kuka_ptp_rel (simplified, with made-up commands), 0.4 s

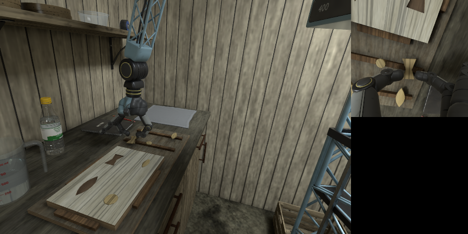R joints 16 76 -3 86 12 16 -25, 719 -207 45, 4 0 -100, 100 -5 4, 25, tips 0 -25 158, 30 124 157, 0 23 160, -30 125 157. Torso joints 925. Camera 516 498 402, 3 -94 -34, -100 -5 5

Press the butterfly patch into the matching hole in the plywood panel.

PTP_REL {A1 0.32, A2 1.59, A3 0.34, A4 -1.28, A5 -0.17, A6 -0.56, A7 -0.29}
GRIP(24.8)
